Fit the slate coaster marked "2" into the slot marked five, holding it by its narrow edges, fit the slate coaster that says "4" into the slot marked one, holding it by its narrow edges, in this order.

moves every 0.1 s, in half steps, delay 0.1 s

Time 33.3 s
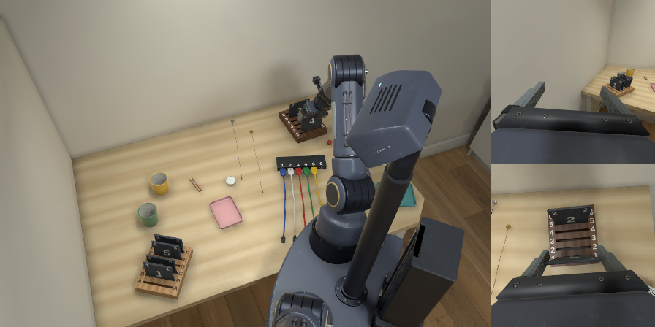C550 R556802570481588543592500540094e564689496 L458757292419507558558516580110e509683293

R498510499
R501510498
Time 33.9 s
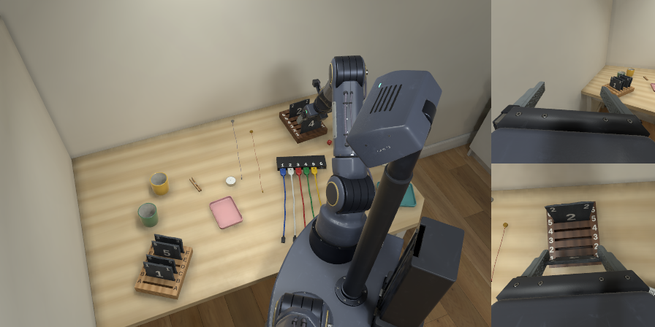C550 R555806570480588543591501541094e565692498 L458757292419507558558516580110e509683293

R503510500
R501510498
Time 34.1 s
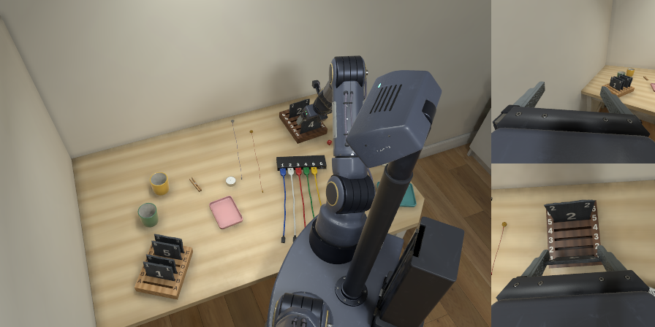C550 R556807570480588542591501541094e565692498 L458757292419507558558516580110e509683293

R498510499
R500508500
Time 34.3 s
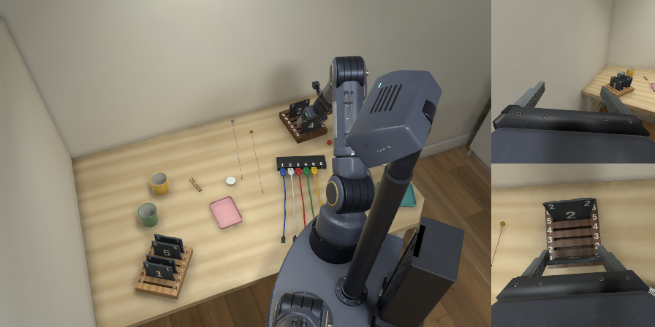C550 R555809570480588542591501541094e566693499 L458757292419507558558516580110e509683293

R503506500
R501504498
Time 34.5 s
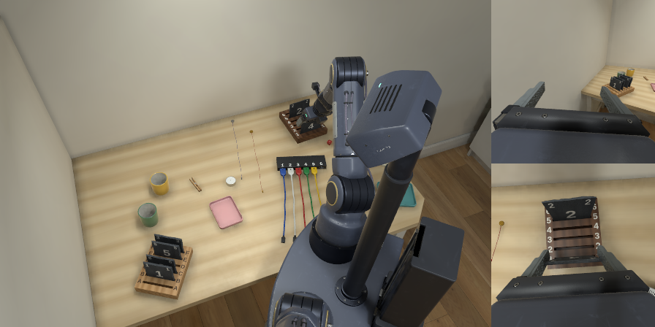C550 R555809570480588543591501541094e566694500 L458757292419507558558516580110e509683293

hold
hold
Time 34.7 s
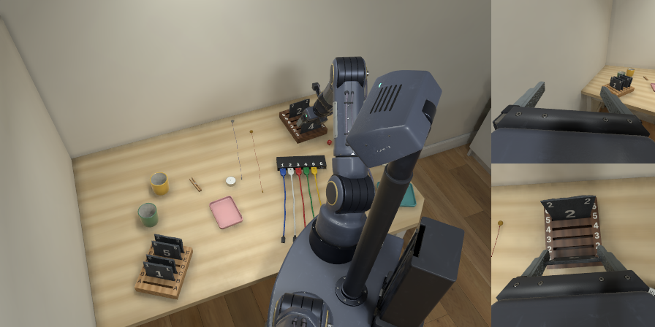C550 R556810570480588543591501541094e566694500 L458757292419507558558516580110e509683293

hold
R500500500498500499516
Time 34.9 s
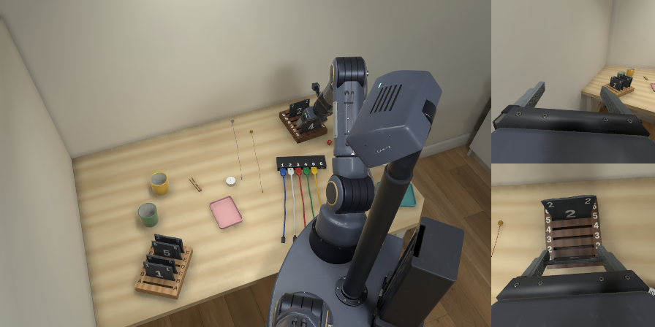C550 R555810570480588543591501541094e566694500 L458757292419507558558516580110e509683293

hold
R500500500500500500500
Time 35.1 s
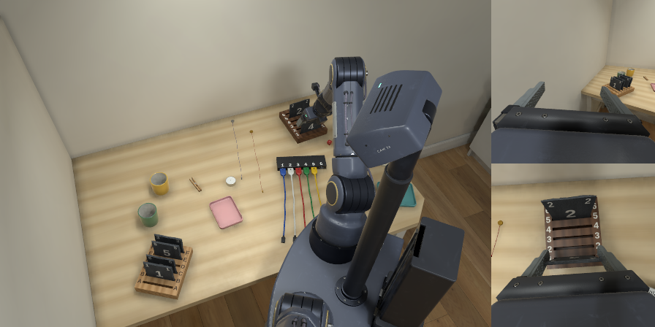C550 R555810570481589542591500541095e565694500 L458757292419507558558516580110e509683293

hold
hold
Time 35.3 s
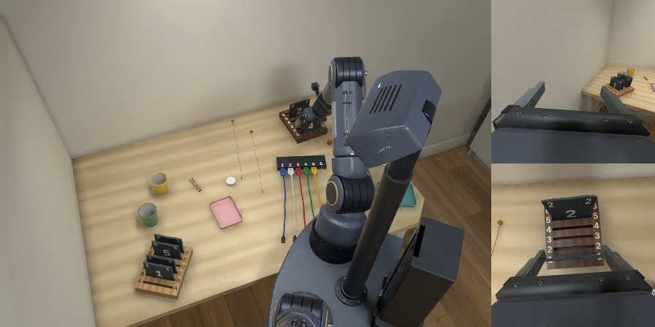C550 R555810570481589542591500541110e565694500 L458757292419507558558516580110e509683293

hold
R503494500
R503484500
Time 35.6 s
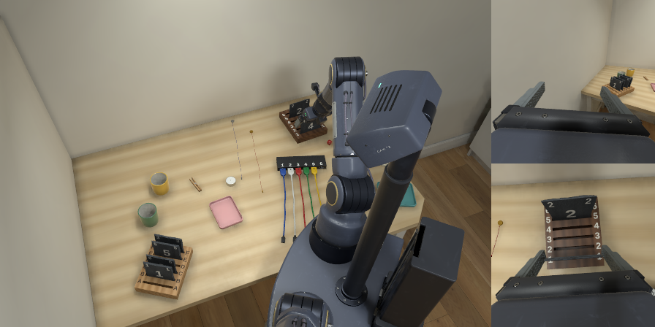C550 R555810570481589542591500541110e565694500 L458757292419507558558516580110e509683293

R501466498
R498444499
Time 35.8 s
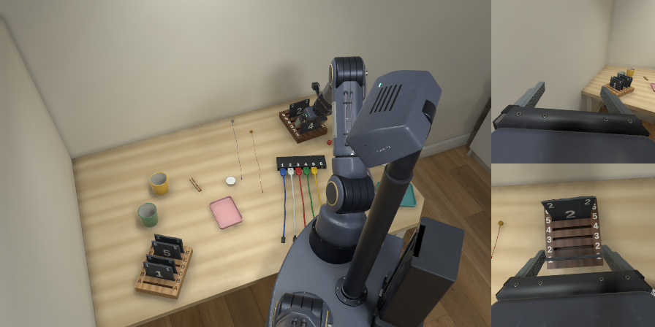C550 R556808570481589542591500541110e564692498 L458757292419507558558516580110e509683293

R503426493
R509416482
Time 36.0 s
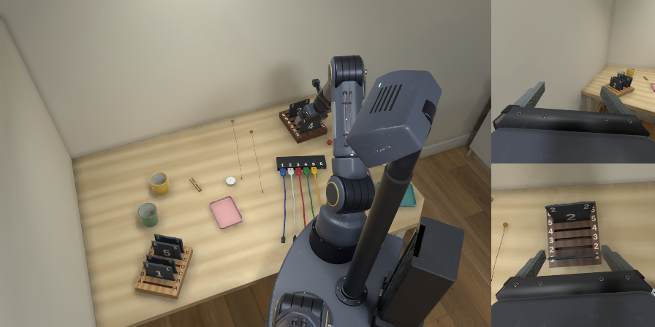C550 R555804570481589542591500541110e563691497 L458757292419507558558516580110e509683293

R514424470
R515442466
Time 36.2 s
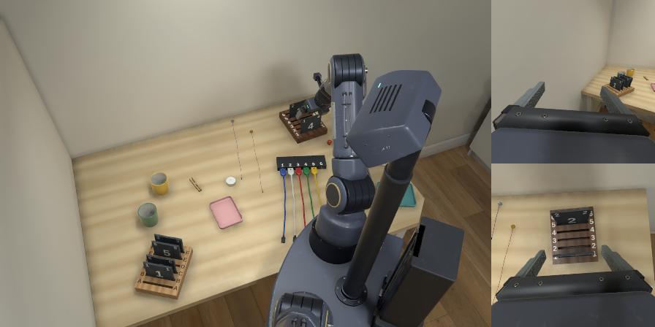C550 R556793568481588542591500541110e563683488 L458757292419507558558516580110e509683293

R514462470
R512478479
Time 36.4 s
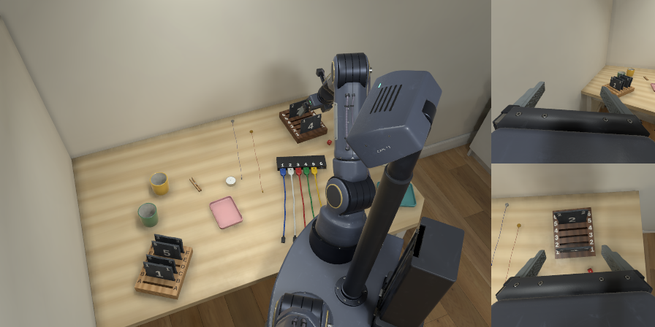C550 R558789565481588543591500541110e564681486 L458757292419507558558516580110e509683293

R507488488
hold
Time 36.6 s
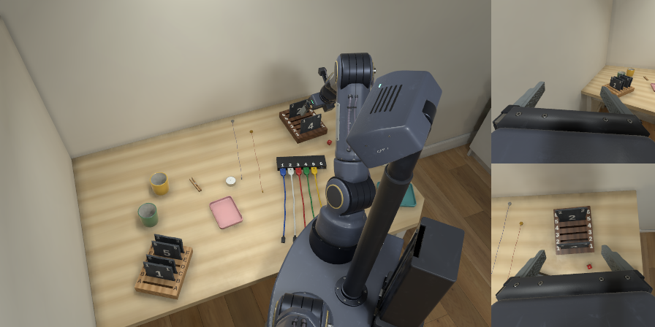C550 R559786562481588542591500541110e565678482 L458757292419507558558516580110e509683293

hold
hold
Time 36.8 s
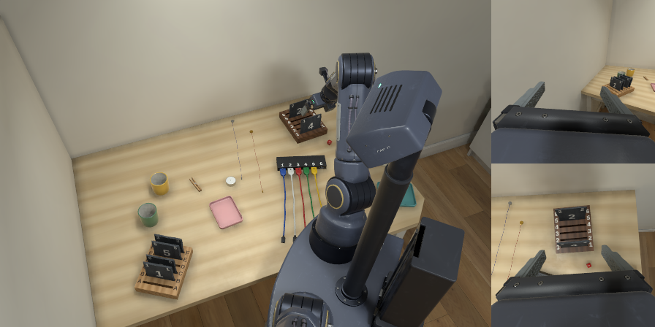C550 R559786562481588542591500541110e565678482 L458757292419507558558516580110e509683293

hold
hold
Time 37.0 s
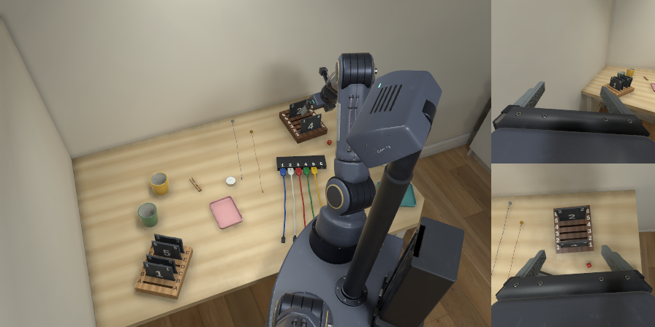C550 R559786562481589542591500541110e565678482 L458757292419507558558516580110e509683293

hold
hold
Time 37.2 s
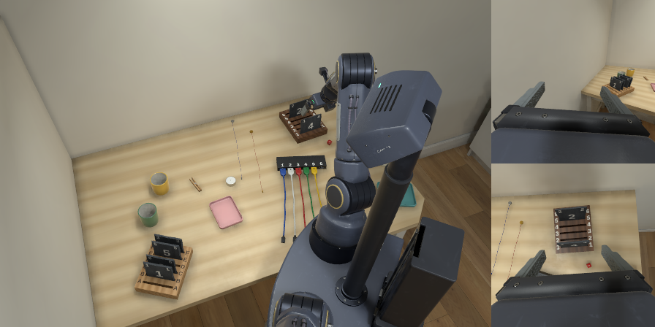C550 R559786562481589542591500541110e565678482 L458757292419507558558516580110e509683293

hold
hold
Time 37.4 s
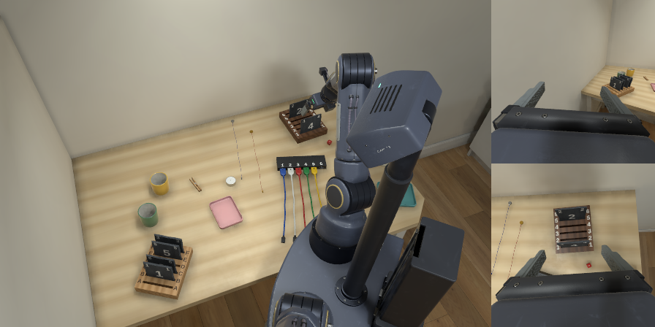C550 R559786562481589542591500541110e565678482 L458757292419507558558516580110e509683293

done
